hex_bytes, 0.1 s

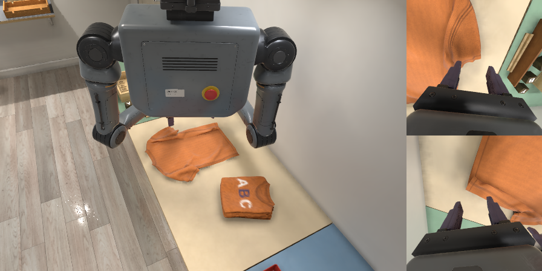R 104 930 1097, -3 98 17, -53 13 -84, 56. L -135 967 1067, 1 98 18, -41 -16 90, 58. Base. Camera 1861, 3 71 70, 100 -5 0

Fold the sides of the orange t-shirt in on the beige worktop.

7FA7F38107E08107666887F780982681E8098C3628800800800
